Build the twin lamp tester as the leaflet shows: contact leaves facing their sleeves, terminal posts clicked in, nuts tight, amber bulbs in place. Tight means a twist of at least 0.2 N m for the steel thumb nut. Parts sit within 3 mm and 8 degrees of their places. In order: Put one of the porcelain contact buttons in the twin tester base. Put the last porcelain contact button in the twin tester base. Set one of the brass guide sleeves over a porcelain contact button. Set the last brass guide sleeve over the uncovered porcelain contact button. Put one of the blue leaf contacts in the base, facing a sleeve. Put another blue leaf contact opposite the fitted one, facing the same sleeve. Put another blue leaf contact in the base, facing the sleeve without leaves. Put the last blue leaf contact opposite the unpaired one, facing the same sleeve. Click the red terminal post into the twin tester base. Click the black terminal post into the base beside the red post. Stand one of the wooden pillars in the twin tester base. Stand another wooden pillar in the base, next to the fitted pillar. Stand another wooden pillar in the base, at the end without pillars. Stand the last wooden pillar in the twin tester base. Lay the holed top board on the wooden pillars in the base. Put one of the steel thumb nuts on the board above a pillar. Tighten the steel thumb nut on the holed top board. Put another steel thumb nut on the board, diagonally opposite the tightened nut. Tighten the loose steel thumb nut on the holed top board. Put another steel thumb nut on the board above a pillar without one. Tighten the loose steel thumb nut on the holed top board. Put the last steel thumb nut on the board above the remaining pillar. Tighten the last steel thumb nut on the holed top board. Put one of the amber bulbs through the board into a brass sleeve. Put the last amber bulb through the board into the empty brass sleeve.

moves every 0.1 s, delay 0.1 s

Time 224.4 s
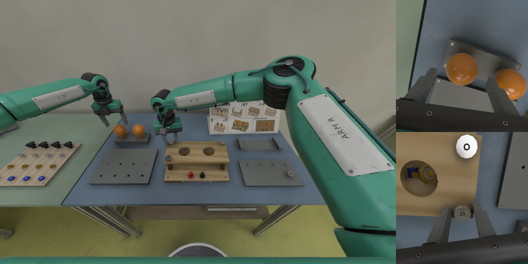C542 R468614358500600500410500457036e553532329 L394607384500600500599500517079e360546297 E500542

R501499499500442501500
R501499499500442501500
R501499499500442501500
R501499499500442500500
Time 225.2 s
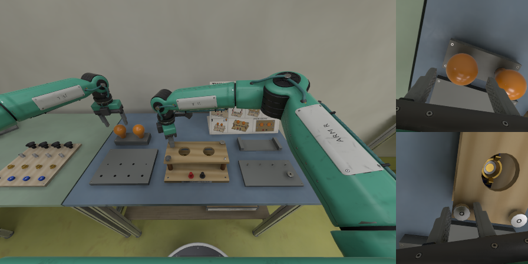C542 R468614358500600500552500415036e556541332 L394607384500600500599500517079e360547297 E500542

R501500499500443501500
R501499499500442500500
R501499499500442500500
R500499499501442501500
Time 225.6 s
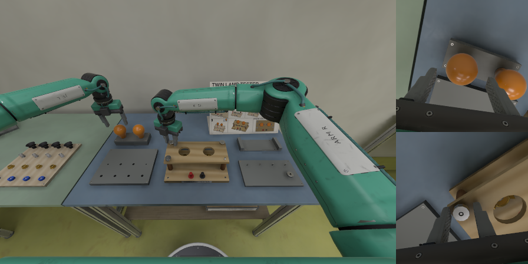C542 R468614358500600500596500471036e557544332 L394608384500600500599500517079e360547297 E500542

R501499499500442501500
R501499499500442500500e499504500
R501499499500442500500
R501499499501445500480
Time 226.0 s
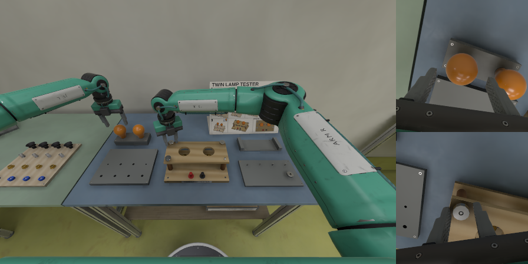C542 R468614358500600500586500551036e557547333 L394607383500600500599500517079e360547297 E500542

R501499498500463500500
R501499499500487500472
R501499499500518500500
R501499499500542500500
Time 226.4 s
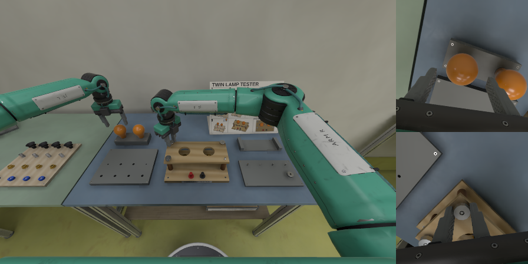C542 R468614358500600500565500576025e557548333 L394607384500600500599500517079e360547297 E500542

R501499499500555500500
R501499499500557500500
R502499499500557499500e496493499
R502499499500557499500
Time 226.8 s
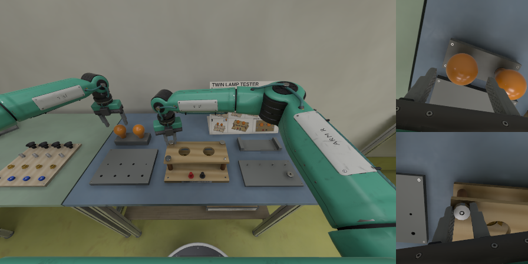C542 R468614358499600500599501517025e557547333 L394607384500600500599500517079e360547297 E500542

R502499499500557499500
R502499499500557499500
R502499499500557499500
R502499499500557499500e496491498
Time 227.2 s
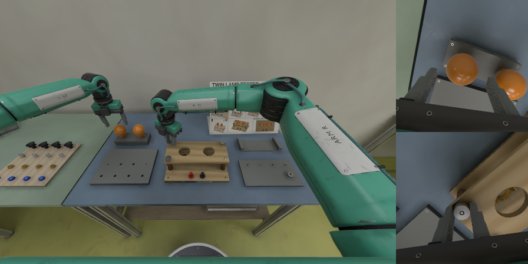C542 R468614358499600500579500439025e557544332 L394608384500600500599500517079e360547297 E500542

R502499499500557499500
R502499499500557499500
R502499499500556499500
R502499499500557500500
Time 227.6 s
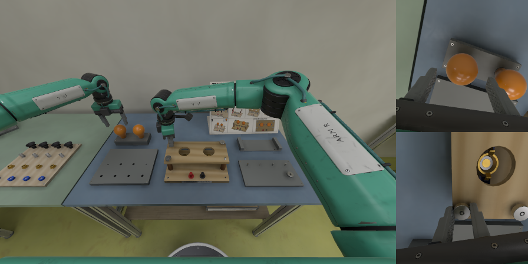C542 R467614358499600500510500401025e556540331 L394608384500600500599500517079e360547297 E500542

R502499498500557500500e496489497
R502499498499557499500
R502499498499557499500
R502499498500557499500
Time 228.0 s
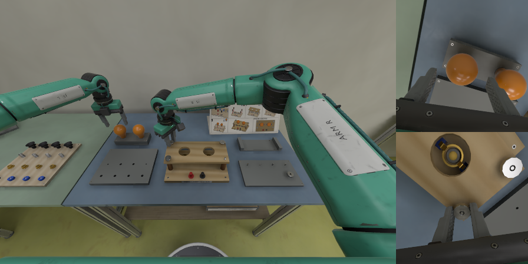C542 R468614358500600500434500425025e554535330 L394607383500600500599500517079e360546297 E500542

R502499498500557499500
R502499498500557500500
R501499499500557500500e492488496
R502499500500553499500
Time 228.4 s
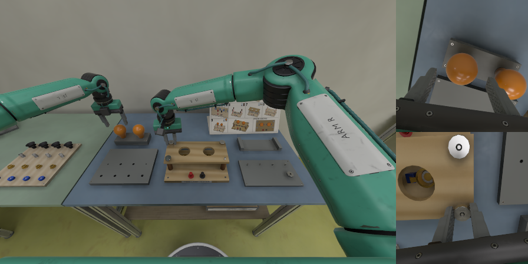C542 R468614358499600500400499496025e553531329 L394607384500600500599500517079e360547297 E500542

R502499500500535499500
hold
hold
R502499499500500500500
